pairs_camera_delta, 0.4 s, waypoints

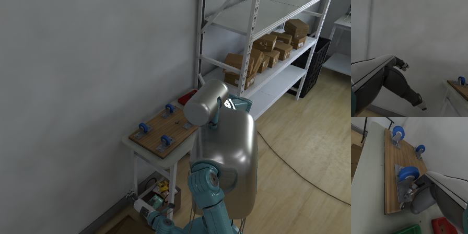R 148 1 2032, -1 78 63, -98 12 -16, 20, tips 15 23 124, 15 72 126, 6 43 73. L -156 374 1374, -12 -19 98, 91 37 18, 96, tips 15 12 123, 21 -106 124, 4 -106 125. Base. Camera 1316, 0 -78 -63

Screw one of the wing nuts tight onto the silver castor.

R: position x=-6 y=+0 z=+1 rotation rx=+0.0 ry=-12.3 rz=-10.2 grip=-7 thumb thumb_x=+0 thumb_y=+5 thumb_z=-1 index index_x=+0 index_y=-5 index_z=-1 middle middle_x=+0 middle_y=+0 middle_z=+1 | L: position x=+0 y=+0 z=+0 | base forward=+0 left=+0 turn_left=+0.0
